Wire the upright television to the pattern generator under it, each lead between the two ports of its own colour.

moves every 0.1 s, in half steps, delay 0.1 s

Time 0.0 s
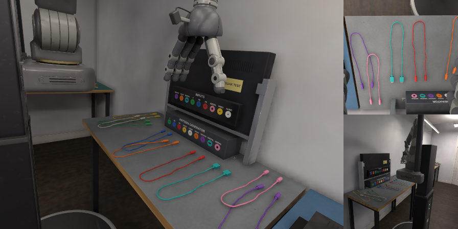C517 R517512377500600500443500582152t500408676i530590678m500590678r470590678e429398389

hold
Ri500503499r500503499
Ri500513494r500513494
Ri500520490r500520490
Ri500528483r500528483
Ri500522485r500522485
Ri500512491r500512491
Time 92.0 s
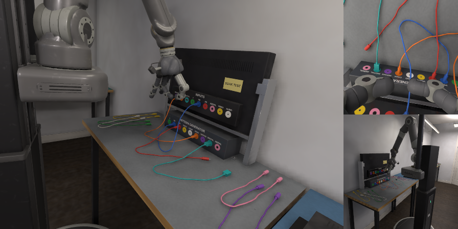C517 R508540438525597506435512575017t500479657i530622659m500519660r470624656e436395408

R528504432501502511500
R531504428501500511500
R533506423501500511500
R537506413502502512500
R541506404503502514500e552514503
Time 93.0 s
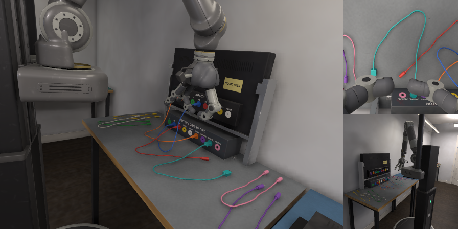C517 R525543393503599512436492577017t500479657i530622659m500519660r470624656e461400401

R502500492
hold
hold
R518524504e529512495
R538550506502498499500e560526485
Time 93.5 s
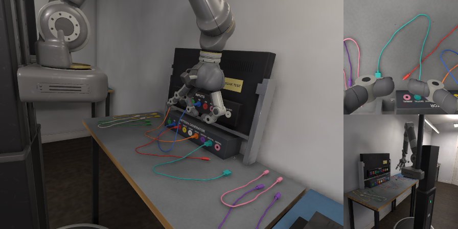C517 R527543389501599513437491577017t500479657i530622659m500519660r470624656e463401399

R558568509505496497500e580540472
R566578512506496494500e587550459
R569582512506496494500e587558447
R570584514508496493500e584564437
R570584514508496493500e578570434
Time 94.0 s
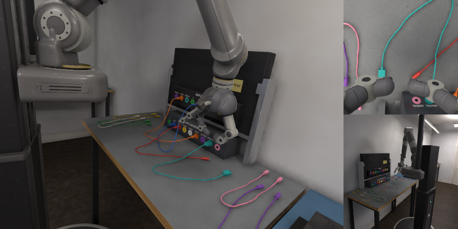C517 R544564393503599517434489574017t500479657i530622659m500519660r470624656e489416388

R566580512506496494500e569572434
R553566509506498494500e552564441
R539550508e536552453
R521526504503500496500e518528470
Re505508488
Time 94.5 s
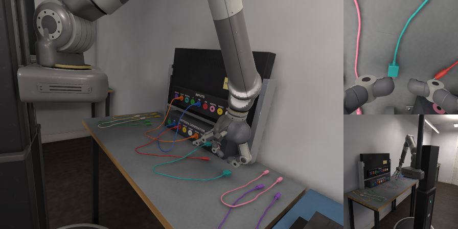C517 R558582396505598521432488572017t500479657i530622659m500519660r470624656e501431376

R500500500
hold
R499504498
R495526496496498505500e514520501
R492550493491498509500e529538511
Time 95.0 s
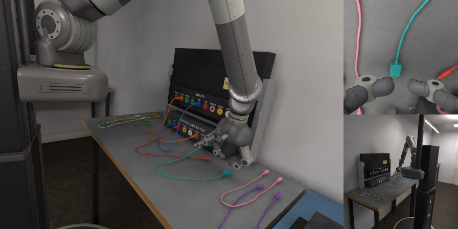C517 R558584395506597522432488572017t500479657i530622659m500519660r470624656e503434375

R495558496493500508500e529542516
R496550497496500505500
R497534499
R500520500
R500510500
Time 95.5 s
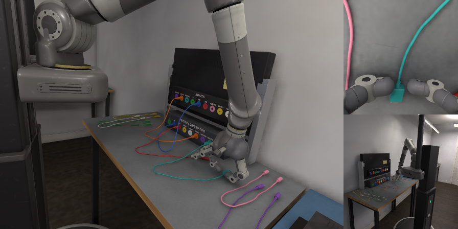C517 R557596394500598517432487572017t500479657i530622659m500519660r470624656e509442377

R500504500
Rt500499501
hold
hold
Rt500499502
R500504500t500498502
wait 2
Rt500502502i500503498m500496500
R498504501t500503501m500495500
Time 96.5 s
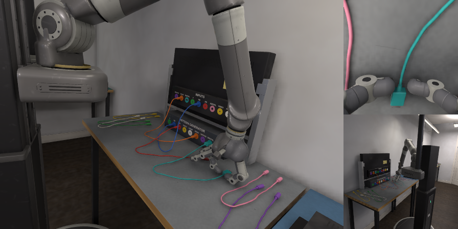C517 R557597394501599517432488572016t500480657i530622659m500519660r470624656e509443377

Rt500503501
Rt500503501m500495500
Rt500503501m500495500
R496506505t500503501m500495500
Rt500504500m500495500
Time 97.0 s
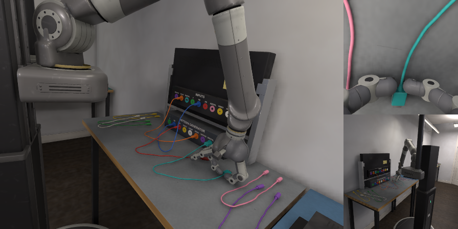C517 R557597394501599517432488572005t500483657i530625657m500512660r470624656e509443377

Rm500495500
Rt500504501m500495500
R497504504m500501500
Rt500502499i500499501m500495497r500500501
Ri500497503m500494497r500499502
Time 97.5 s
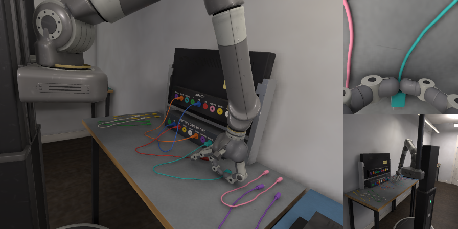C517 R557597394501599517432488572000t500487658i530625657m500509661r470625656e509443377

Ri500495504r500496504
Ri500495504
R498504501
Ri500498501r500498502
Ri500499501r500498502
hold
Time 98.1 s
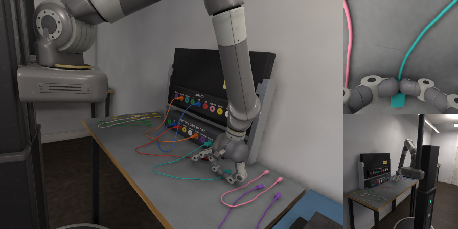C517 R557598394501599517432488572000t500486657i530618662m500507660r470621660e509443377

R498502501r500500499
R498492501
R498478501
R500460500t500503499i500499501m500494497r500503497
R498450501i500498502r500504497
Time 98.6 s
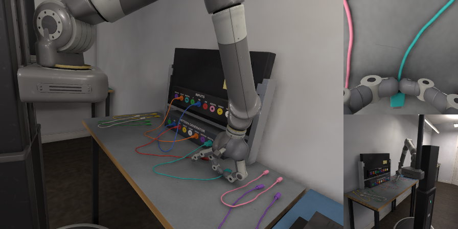C517 R557595394500599517432488572000t500486657i530618662m500507660r470616664e508441377

R500450500t500504498i500495503m500493496r500503498
R500458500t500505498i500496503m500492495r500502499
R500476500i500497502r500499501
Rt500506497i500495503m500491494r500498502
Rm500490494r500498502
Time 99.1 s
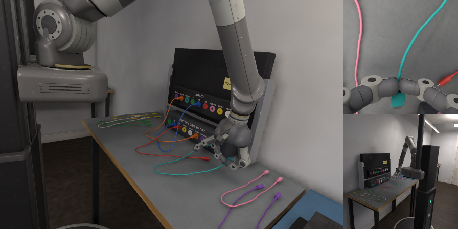C517 R557584394501598517432488572000t500486657i530614665m500507660r470617664e503433377

Rt500506497i500494504m500489493r500498502
R499496503t500507497i500495503m500488493r500498501
R492478511t500507496i500495503r500498501
R483458523t500508496i500495503m500487492r500499501
R475436534i500496502m500486491
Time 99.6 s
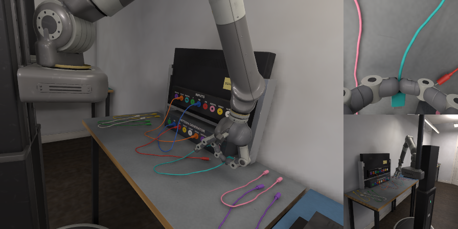C517 R557582395500598517432488572000t500486657i530606671m500507660r470610669e502431378

R469422542498502501500t500509495i500496502m500485490r500502498e450440537
R466418546499502503500i500496502m500484490r500501499e443438541
R464420550t500510495i500498501
R461426554499502503500t500510494i500501500m500483489r500504497
R455434559t500511494i500503499m500482488r500505496
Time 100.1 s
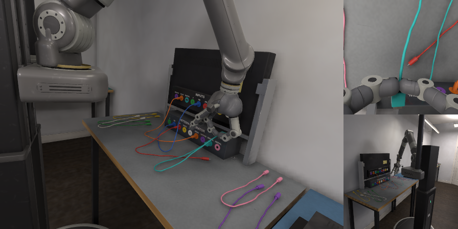C517 R547560408500599517433488573000t500487658i530600673m500507661r470607671e484413388

R448446568499502503500i500503498m500481487r500506496
R445458574t500512493i500503498r500507495
R441474576500500504500m500480486
R441484579498502505500i500501500m500479486r500503498
R440492581t500513492i500498501m500478485r500502499
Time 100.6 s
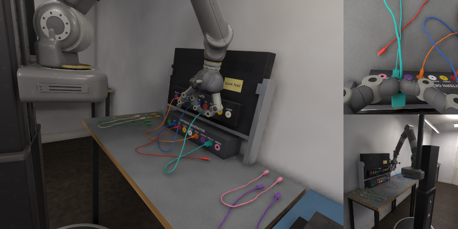C517 R534548426499599516434487574000t500487658i530604671m500507661r470611669e473405395

R438496582499502503500i500496502r500501499
R440498581500502504500t500514492m500477484
R445496583t500514491i500499500m500476483
R449494585501502502500t500515490i500501500m500476482r500498501
R451490589499502503500m500475481r500497502
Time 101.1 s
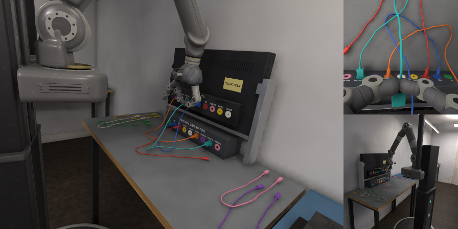C517 R516547451496599515436486576000t500487658i530601673m500507661r470611668e465403406

R456486590t500516490m500474481r500497502e482502542
R465488590501502502500m500474480r500496502
R485502579502502503500t500517489i500499500m500473479
R504518564m500472479r500497501
R520530544i500499500m500472478r500496502
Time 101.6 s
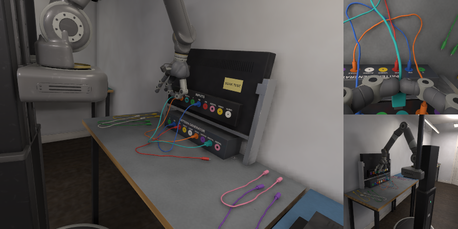C517 R507545475495599515438485577000t500487658i530602673m500507661r470606671e465406417

R526530527t500518488i500498501m500471478r500494503
R517518511m500471477
R505506502t500519487i500497502m500470476r500496502
R500500500t500516489i500494503m500474480r500494503
Rt500513492i500492504m500478485r500491504
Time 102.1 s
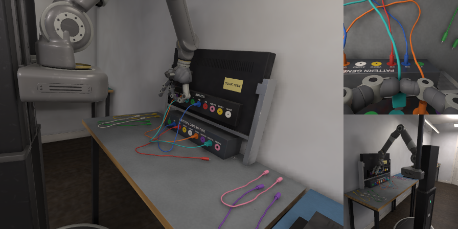C517 R511551480494599515438485577000t500487658i530600674m500507661r470600674e469410420

R503500501t500511494m500481488r500493503
R514498504498500505500i500497501r500497501
R523498508499498510500i500500499r500501500
R522500511499498507500
R515500510499500503500i500502499
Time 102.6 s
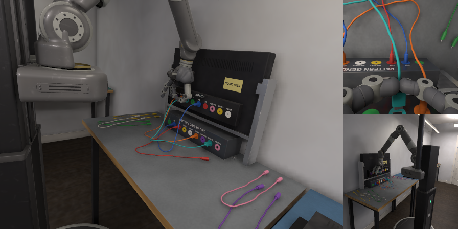C517 R514550481491599514438483576000t500487659i530592677m500507662r470592677e472412421

R509498509
R509498509
R507500505r500501499
R506500503t500514491m500478484
Rt500516489m500475481
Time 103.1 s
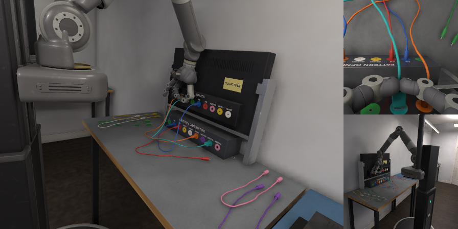C517 R516550483489598514438482577000t500487659i530594676m500507662r470594677e474413422

Rt500518488m500472478
Rt500521485m500468473
R501498506500494500500t500522484m500465470
R499498507500490500500
R505500509
R510500510t500523483
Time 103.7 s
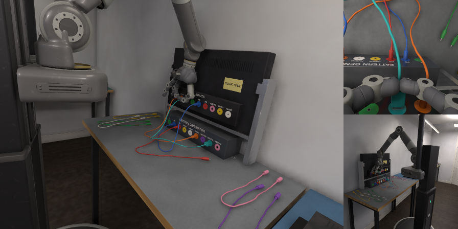C517 R516550483488598513435482574000t500487659i530594676m500506662r470595676e475414422

R513498511
R515498515
R518498515
R521496518m500465469
R524496519
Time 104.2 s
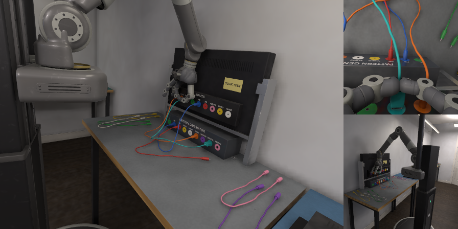C517 R516551484488598513436482574000t500488659i530594676m500507662r470595676e476415423

R521498518
hold
hold
R509498509
R498498501
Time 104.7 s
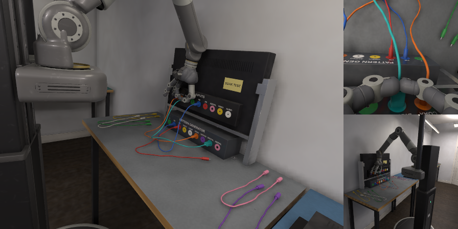C517 R517550484487598513436482574000t500488659i530594676m500507662r470595676e476415424

R496498497
hold
hold
Rt500521485m500467473r500499501
R497500499t500521484m500466471
Rt500515489i500508497m500475480r500507497
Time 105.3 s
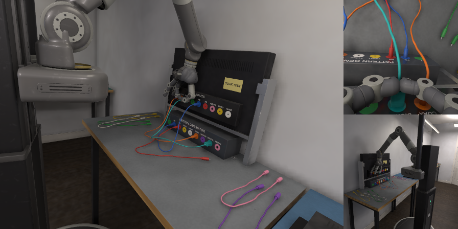C517 R517550484489598513435482574000t500488659i530594676m500506662r470594676e475414423

Rt500503495i500520489m500494492r500517491
Rt500494499i500522487m500509497r500523486
Rt500493500i500518488m500511499r500520486
Rt500493501i500514489m500512501r500515489
Rt500496500i500508493m500506501r500509493
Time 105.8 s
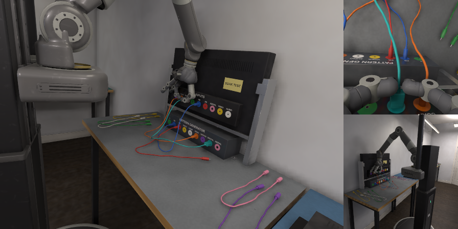C517 R517550484488598513435482574010t500482658i530621660m500516660r470620661e475414422

Rt500499500m500501500
Ri500503497m500499500
hold
R500494500
R496478493
R488460479t500504500i500503497m500496500
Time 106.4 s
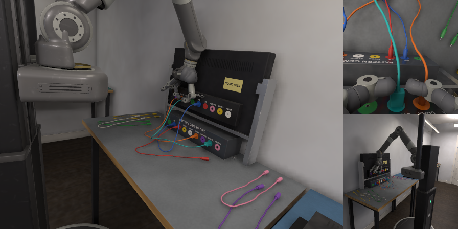C517 R516548484489598513435482574013t500481658i530622659m500517660r470625657e474413421

R474450457502502499500t500503499i500502498m500496498
R468452438502506499500t500509495i500499500m500486492r500497503
R475470418501510497500t500501499i500503497m500498499r500499500
R490490403502514495500t500507497i500502499m500490496r500498502
R510502398503516494500t500499503i500506495m500504505r500502498
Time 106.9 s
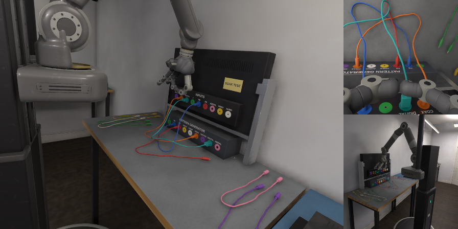C517 R511539465493598516440483578000t500486656i530620661m500508656r470623659e461402408

R525508401503518496500t500502500i500503497m500496500r500499501
R543512408502518495500t500499502i500503497m500505503r500501499
R556516416502516495500t500499501r500503497e510500481
R560516419502516495500m500504502
R561516420501518493500
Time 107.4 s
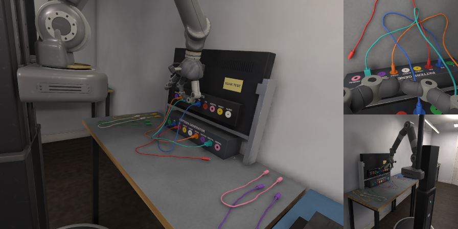C517 R523542440501598520452483586002t500486658i530624657m500512660r470622659e462400399

R561518420502518492500
R559526421502518492500r500504496
R551550435500518491500
R538574454500520491500
R521590477501520490500
